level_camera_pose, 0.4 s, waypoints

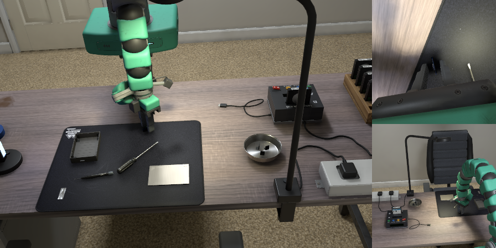R -171 784 997, 0 100 0, 62 0 -79, 28. Camera 804, -4 62 78, 100 6 0
R457696499500600500562500421028

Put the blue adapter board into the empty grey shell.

R457696499500600501562500421000
